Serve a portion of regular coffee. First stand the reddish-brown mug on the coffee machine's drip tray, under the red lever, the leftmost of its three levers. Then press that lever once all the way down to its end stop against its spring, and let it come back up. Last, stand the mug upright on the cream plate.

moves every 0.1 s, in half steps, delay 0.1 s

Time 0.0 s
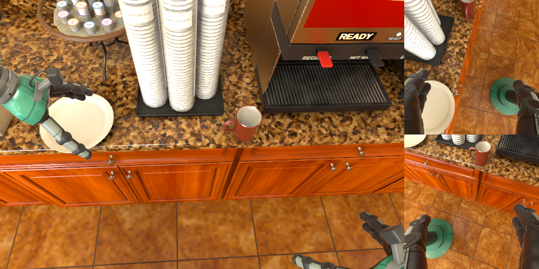C560 R566619269477581554591498541126t500425646i512574647m488574647e551548178 L446620328550586512522501402127t500575645i512426647m488426647e390546261

hold
R500504507500498500500t500506500i500494500m500494500 L493494500502498499500
R499510520501496502500t500512500i500489500m500489500 L482488498502494499500
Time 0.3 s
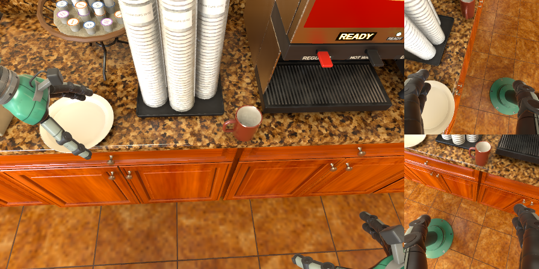C560 R566619269477581554591498541126t500425646i512573647m488573647e551548178 L446619328550585513522501403127t500575645i512426647m488426647e390546262

R498520543502494503500t500511500i500489500m500489500 L462478498502488496500
R498530567505490504500t500504500i500501500m500501500 L441466495503482493500
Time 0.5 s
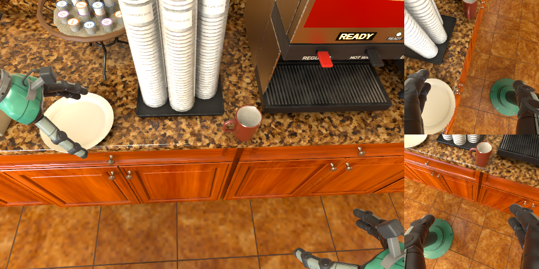C560 R566621272475581554590499543114t500434646i512565647m488565647e553549180 L443618328551585515525502403127t500575645i512426647m488426647e389545260

R497538583507486503500t500506502i500496501m500496501 L425456494504478492500
R497544590508484504500t500497499i500498499m500498499 L417450493506476491500
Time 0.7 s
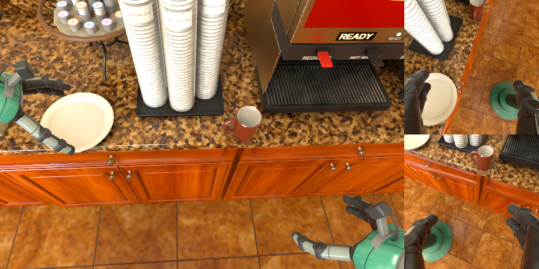C560 R566624280471579554588500547111t500436646i512565647m488565647e557551186 L436613328552583520533502406127t500575645i512426647m488426647e384545255

R496546596506484505500t500501499i500497499m500497499 L414448492506474491500
R498544597508484504500t500501499i500498499m500498499 L412448493503474490500
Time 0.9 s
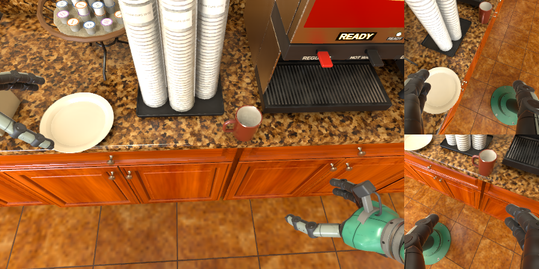C560 R566629290466577553585501553107t500437646i512561647m488561647e563555195 L427607327553580527542504409127t500575645i512426647m488426647e379544248

R496546596508484504500t500511501i500493501m500493501 L413450495503474490500
R496546596508486504500t500501500i500499500m500499500 L415450494504474492500
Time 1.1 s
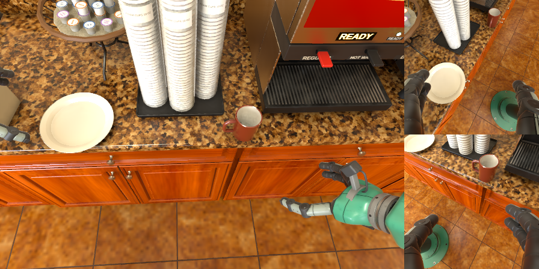C560 R565634301461575553581501559104t500439646i512560647m488560647e568561206 L417602326553578534551503414127t500575645i512426647m488426647e374544241

R498544597508486504500t500504501i500495501m500495501 L418450494504476492500
R496548596508484504500t500496499i500502499m500502499 L421454495504476492500
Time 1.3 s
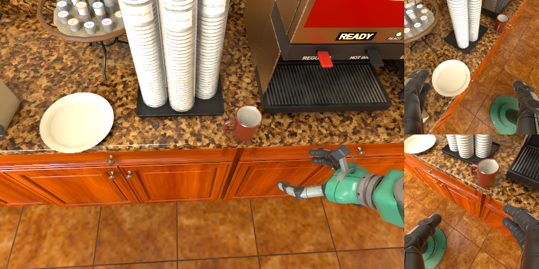C560 R565639311456573552577502563098t500442646i512558647m488558647e571566217 L407596326552575541559503420127t500575645i512426647m488426647e370544235

R495546594508484504500 L438464495504480495500
R497544593510486503500 L462476498502488496500
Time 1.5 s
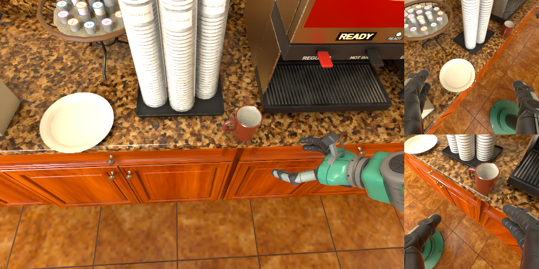C560 R565644322451571550573502569099t500441646i512557647m488557647e574573229 L399591325550573546566502425127t500575645i512426647m488426647e367544231

R496542588508488504500 L478486501500494497500
R496538581508488504500 L490494500
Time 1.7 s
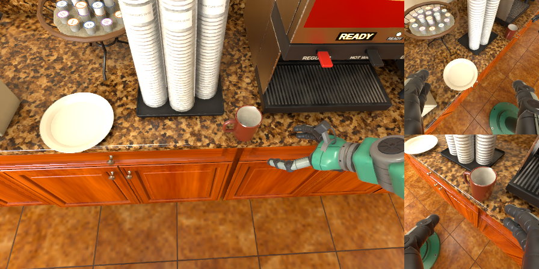C560 R564649331447569549569501573103t500439646i512559646m488559646e574580240 L396589325550572548569501428127t500575645i512426647m488426647e366543229

R495534569507490503500
R498526553504494502500
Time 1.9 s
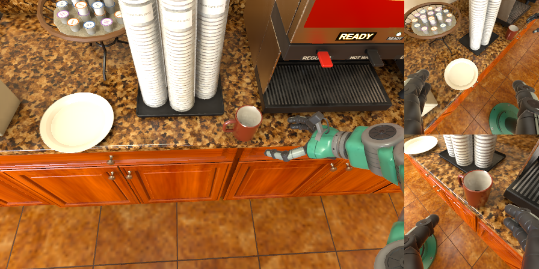C560 R564653340443567548565501576103t500439645i512559646m488559646e574588251 L395589325549572549569501428127t500575645i512426647m488426647e366543228

R497516534504496502500
R499506516
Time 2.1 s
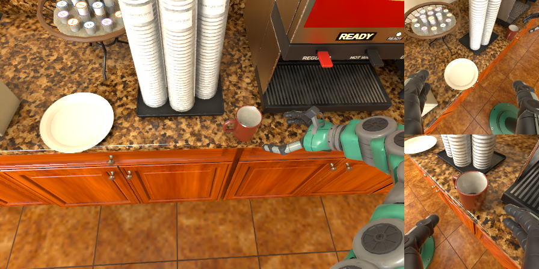C560 R564655345441566547563501578103t500439645i512559646m488559646e573594258 L395589325549572549569501428127t500575645i512426647m488426647e366543228

hold
hold
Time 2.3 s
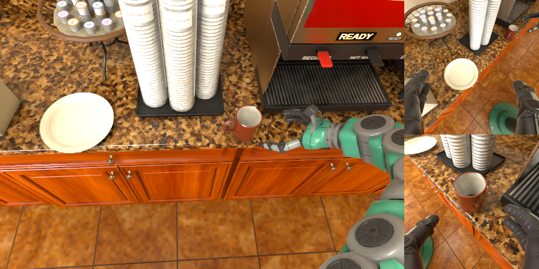C560 R564656346441566547563500578103t500439645i512559646m488559646e573596260 L395589325549572549569501428127t500575645i512426647m488426647e366543228

R492508503505500504500t500503500i500498500m500498500
R485520510510500510500t500507500i500494500m500494500
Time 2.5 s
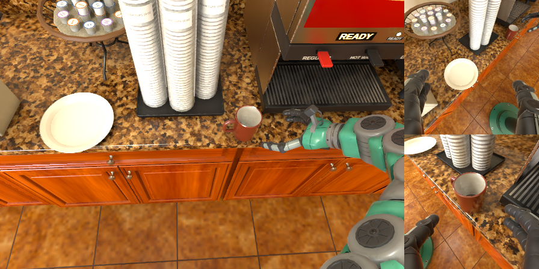C560 R563656346441565548563500578103t500439645i512559646m488559646e573596260 L395589325549572549569501428127t500575645i512426647m488426647e366543228

R478532518514500517500
R472542522518500522500t500503500i500494500m500494500
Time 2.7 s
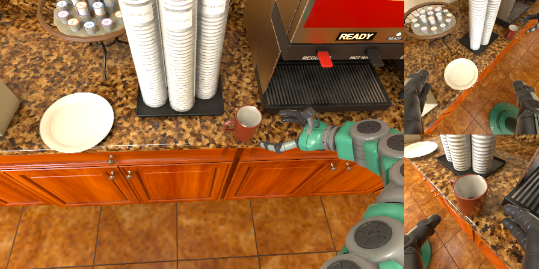C560 R561658347438560550562500578095t500444645i512556646m488556646e573598260 L395589325549572549569501428127t500575645i512426647m488426647e366543228

R464544528520500525500t500501500i500494500m500494500
R459540532519502523500t500501500
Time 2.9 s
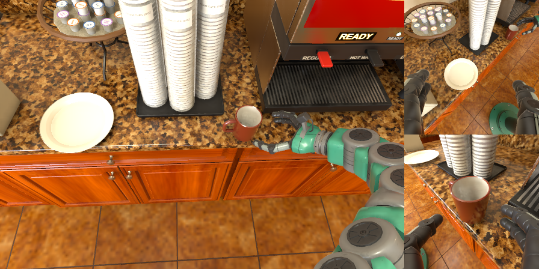C560 R557663350433550554562500578090t500445645i512553646m488553646e574605261 L395589325549572549569501428127t500575645i512426647m488426647e366543228

R455534534514500517500t500502500
R457526533508500511500t500504500
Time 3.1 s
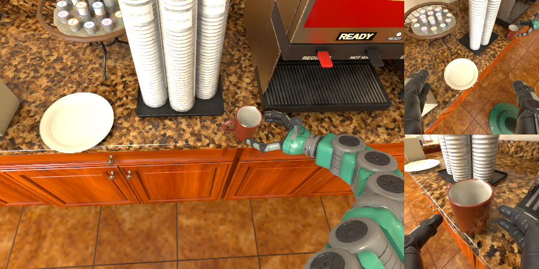C560 R553667354429541557563500578087t500446645i512550646m488550646e574613263 L395589325549572549569501428127t500575645i512426647m488426647e366543228

R465516527505500507500t500501500i500498500m500498500
R474508518t500505501i500495501m500495501
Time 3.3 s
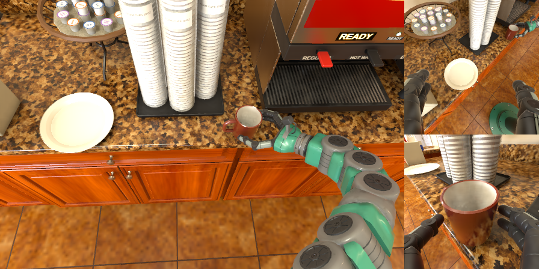C560 R548669358427537558562500578084t500448645i512549646m488549646e572617266 L395589325549572549569501428127t500575645i512426647m488426647e366543228

R487504509t500501500i500499500m500499500
Rt500502500i500501500m500501500
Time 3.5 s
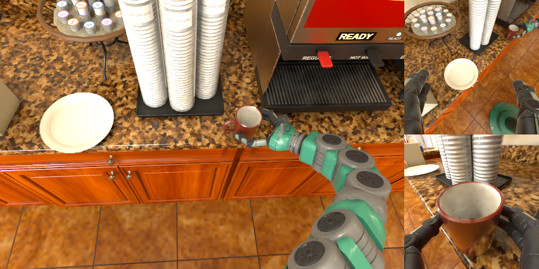C560 R546670359427537558562500578080t500449646i512547647m488547647e570619267 L395589325549572549569501428127t500575645i512426647m488426647e366543228

R500500500501502502500
hold
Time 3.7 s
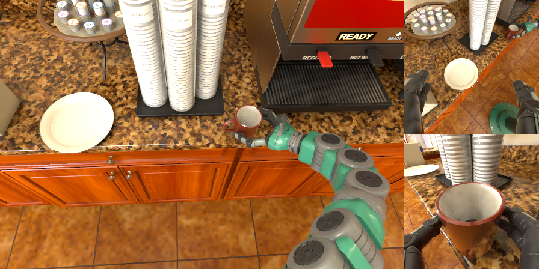C560 R546670359427536558563500578080t500450646i512548646m488548646e570619268 L395589325549572549569501428127t500575645i512426647m488426647e366543228

hold
Rt500502500i500497500m500497500
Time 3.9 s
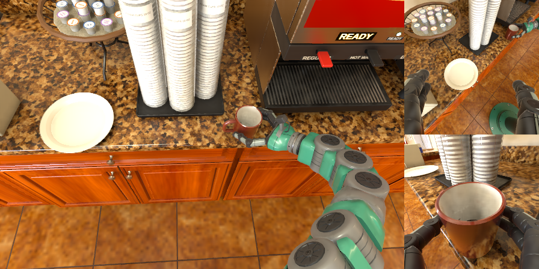C560 R546670359427536559563500578081t500450646i512548646m488548646e570619267 L395589325549572549569501428127t500575645i512426647m488426647e366543228

Rt500505500i500495500m500495500
Ri500495500m500495500
Ri500499500m500495500
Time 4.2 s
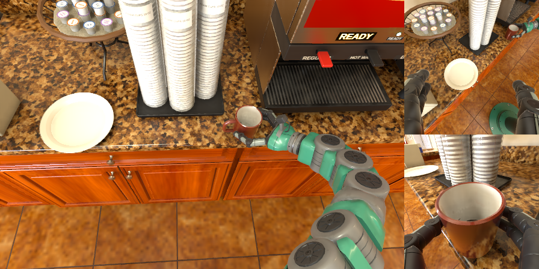C560 R546670359427536559563500578075t500453646i512546646m488545646e570619267 L395589325549572549569501428127t500575645i512426647m488426647e366543228

Rt500498500i500499500m500499500
Rt500508500i500491500m500492500
Rt500520498i500483499m500483499
Rt500528495i500477497m500477497
R500498500
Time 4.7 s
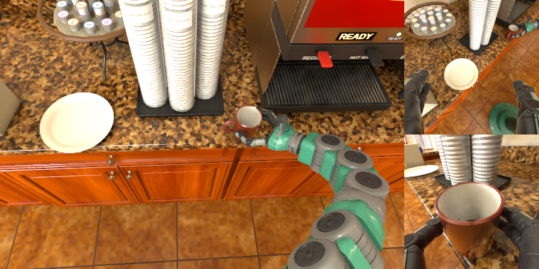C560 R546670359427536559563500578071t500455646i512543647m488543647e570619267 L395589325549572549569501428127t500575645i512426647m488426647e366543228

R500484500t500529494i500476496m500476496
R502466499
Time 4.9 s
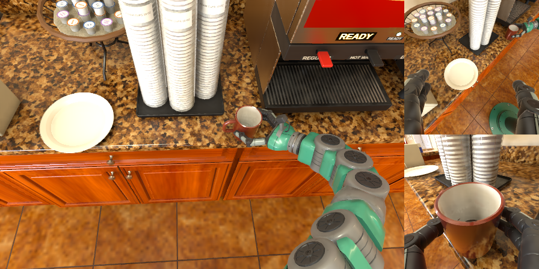C560 R546670359427536559563500578070t500456646i512543646m488543647e570619267 L395589325549572549569501428127t500575645i512426647m488426647e366543228

R502442499
R506424501500502500500
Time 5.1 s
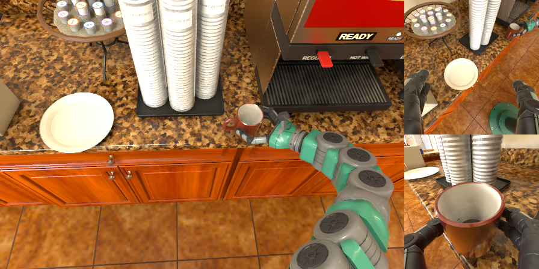C560 R546665359428536559563500578070t500456646i512543646m488542646e570617267 L395589325549572549569501428127t500575645i512426647m488426647e366543228

R520430501500508500500
R538446502500518500500
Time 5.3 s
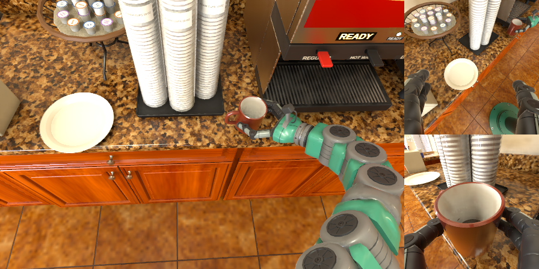C560 R547657360428536560564500577070t500456646i512543646m488542646e570611265 L395589325549572549569501428127t500575645i512426647m488426647e366543228

R555466505500528500500
R565482505500534500500
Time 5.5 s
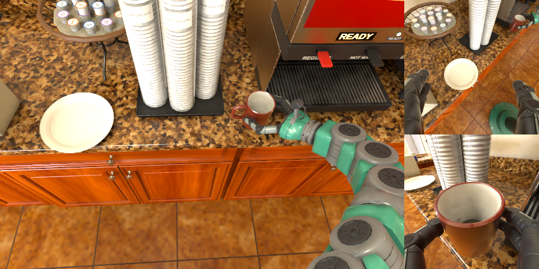C560 R552652360434536566570500571070t500456646i512543646m488542646e571607262 L395589325549572549569501428127t500575645i512426647m488426647e366543228

R569494505500536500500
R572496505500538500500
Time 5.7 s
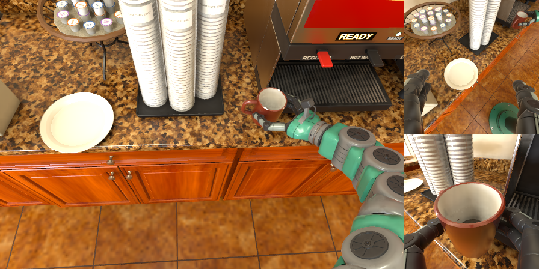C560 R559651361443536574579500561070t500456646i512543646m488542646e573604257 L395589325549572549569501428127t500575645i512426647m488426647e366543228

R575496506500538500500
R571498506500536500500
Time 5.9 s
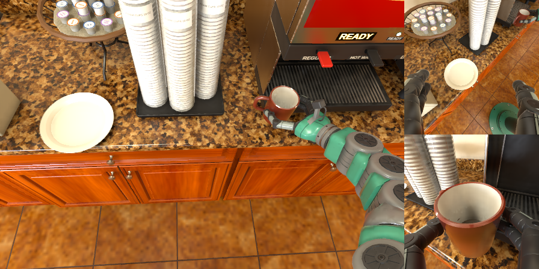C560 R568650362454536581587500549070t500456646i512543646m488542646e574602253 L395589325549572549569501428127t500575645i512426647m488426647e366543228

R569496505500538500500
R569496505500538500500
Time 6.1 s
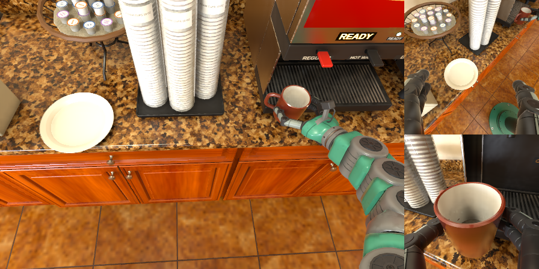C560 R576650363465536587593500537070t500456646i512543646m488542646e575602250 L395589325549572549569501428127t500575645i512426647m488426647e366543228

R555498505500530500500
R537502503499520498500
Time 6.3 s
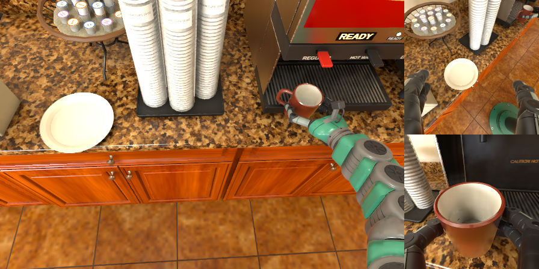C560 R584649364477535591597500524070t500456646i512543646m488542646e575601247 L395589325549572549569501428127t500575645i512426647m488426647e366543228

R518502502499510498500
R507502500500504500500
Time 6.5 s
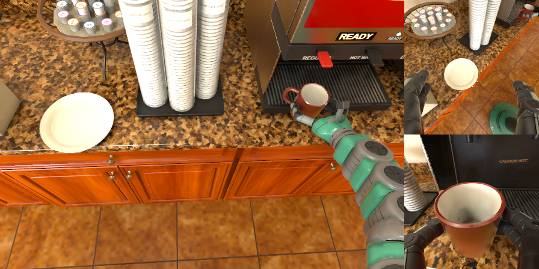C560 R587649364483536592598500519070t500456646i512543646m488542646e575600246 L395589325549572549569501428127t500575645i512426647m488426647e366543228

hold
hold
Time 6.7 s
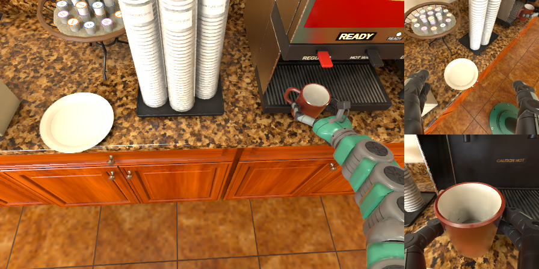C560 R587649364483536592598500518070t500456646i512543646m488542646e575601246 L395589325549572549569501428127t500575645i512426647m488426647e366543228

R496500515
R494502533
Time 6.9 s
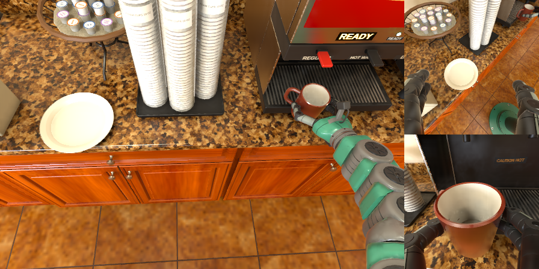C560 R587649364483536592598500518070t500456646i512543646m488542646e575601246 L395589325549572549569501428127t500575645i512426647m488426647e366543228

R490506556
R489506574
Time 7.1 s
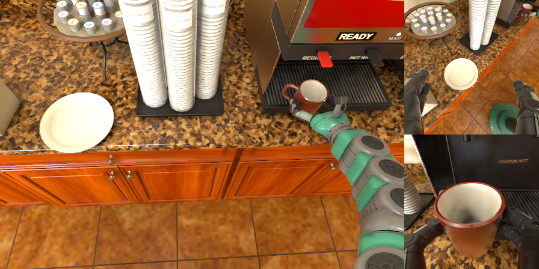C560 R586650369483536592598500518070t500456646i512543646m488542646e573601250 L395589325549572549569501428127t500575645i512426647m488426647e366543228

R486504584
R483506583
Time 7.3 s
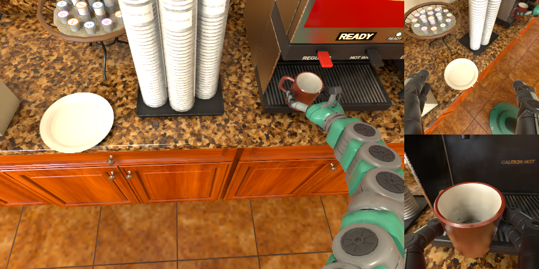C560 R585651378482536591598500519070t500456646i512543646m488542646e570604259 L395589325549572549569501428127t500575645i512426647m488426647e366543228

R487508575
R491506563
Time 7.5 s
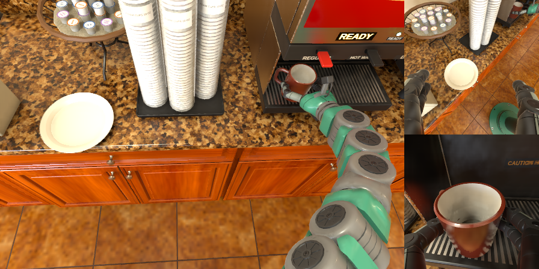C560 R583651387482536591598500519070t500456646i512543646m488542646e565608268 L395589325549572549569502428127t500575645i512426647m488426647e366543228

R493512539
R496514515
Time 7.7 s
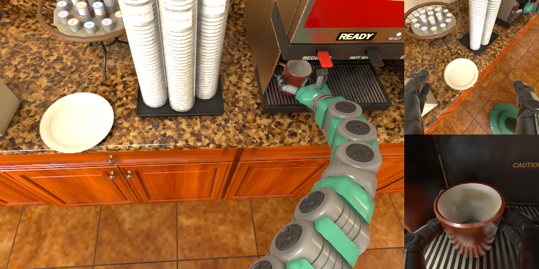C560 R582652393482536591598500519070t500456646i512543646m488542646e562613275 L395589325549572549569501428127t500575645i512426647m488426647e366543228

hold
R500500500
